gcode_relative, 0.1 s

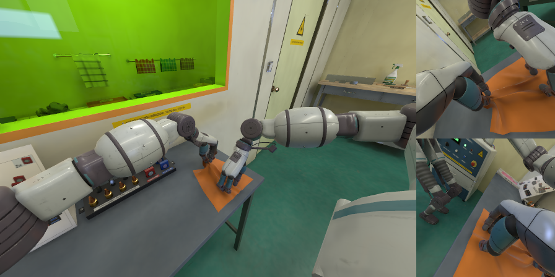R 458 -399 22, 1 1 -100, 0 100 1, 29, tips 21 33 153, 30 82 154, 6 83 154. L 620 -409 61, 0 0 -100, 0 100 0, 0, tips 21 -49 152, 30 -67 154, 6 -66 153. Base. Head -42 32. Camera 230 -60 507, 63 -57 -53, -67 -74 0

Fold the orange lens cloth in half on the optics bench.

T1 G91 G1 X0.0 Y0.0 Z-3.3 A0.0 B0.0 C0.0 S29.5
